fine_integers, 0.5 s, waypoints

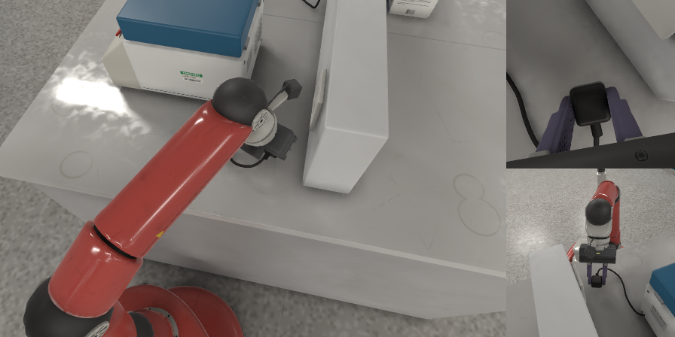R 174 -466 904, 9 -41 -91, -93 -36 7, 35. Camera -85 -228 1436, 39 -29 -87, -55 -83 2
17415,-46617,90433,23290,-15687,4533,3503

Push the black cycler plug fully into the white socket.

17895,-46360,93796,16491,-15814,5702,0
